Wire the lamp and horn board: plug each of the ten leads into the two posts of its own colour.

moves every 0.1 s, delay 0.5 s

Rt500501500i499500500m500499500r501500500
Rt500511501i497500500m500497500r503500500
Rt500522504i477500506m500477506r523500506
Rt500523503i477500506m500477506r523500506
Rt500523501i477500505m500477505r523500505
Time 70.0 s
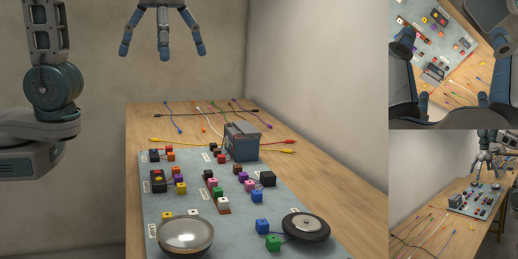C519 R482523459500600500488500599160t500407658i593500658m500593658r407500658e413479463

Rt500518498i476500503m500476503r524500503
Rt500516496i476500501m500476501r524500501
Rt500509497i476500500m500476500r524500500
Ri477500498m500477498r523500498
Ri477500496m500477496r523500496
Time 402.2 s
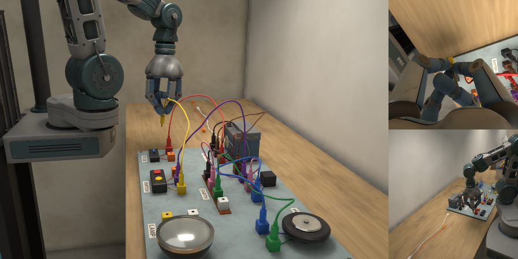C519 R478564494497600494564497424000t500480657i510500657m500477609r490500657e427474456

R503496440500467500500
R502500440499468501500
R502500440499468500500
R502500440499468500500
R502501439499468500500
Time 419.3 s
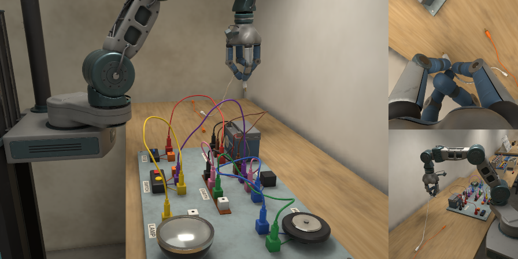C519 R546547532505600502485499599000t500480657i510500657m500477609r490500657e479484495

R540500468502513493500
R528499449501512494500
R519500440500510496500e503501469
R514500440500508497500
R512500441500508498500
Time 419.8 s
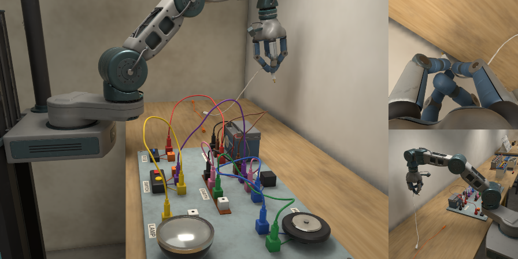C519 R572545544517598505503494600000t500480657i510500657m500477609r490500657e495494513

R511499440500509498500
R509499441500509498500
R506498439499509498500
R501496438499509498500
R496495440499508498500e493497469
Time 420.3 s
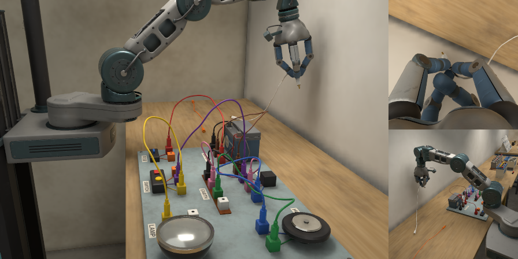C519 R582545514524597502521493597000t500480657i510500657m500477609r490500657e498495498

R492494441499508499500
R488493441500509499500
R486493442499509499500
R485492442499509499500
R486492441499509499500
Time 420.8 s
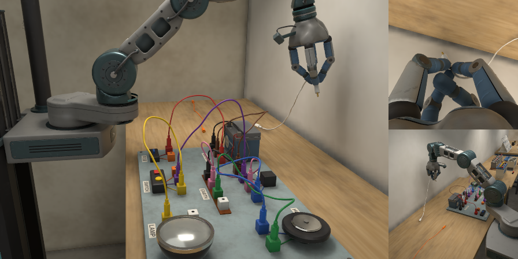C519 R585543482528596497536493593000t500480657i510500657m500477609r490500657e496494482

R486493442499508498500
R485492442499508498500
R482493442500509499500
R480496444501509499500e487504469
R472501449504509499500e477504460
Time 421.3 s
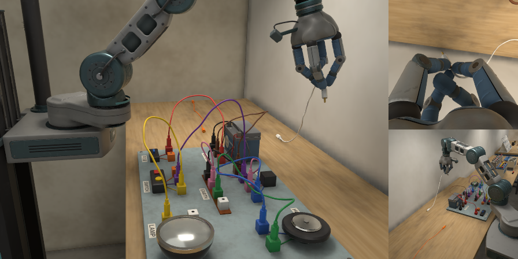C519 R577539450528595491551493586000t500480657i510500657m500477609r490500657e489490468

R462505456508509500500e469502455
R456510469511507501500e467496460
R455515481513506502500e472492469
R451520489516505503500e474492475
R445524492518505502500e472492476
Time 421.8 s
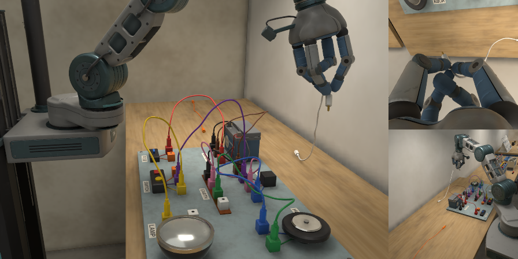C519 R567537420529595488564490576000t500480657i510500657m500477609r490500657e481491451

R442527494519504499500
R442529495520502494500
R448529496518501490500
R456529495516500488500
R470529497511499490500
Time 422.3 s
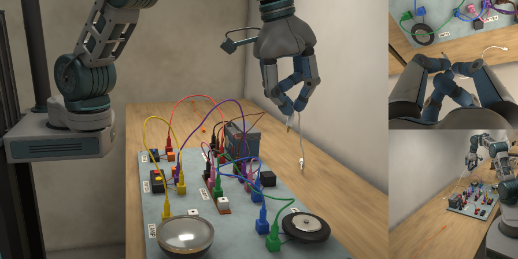C519 R542545409526596507573476564000t500480657i510500657m500477609r490500657e465487435

R483530499507500494500
R493531501503500497500
R498531500
R499526500
R500520500
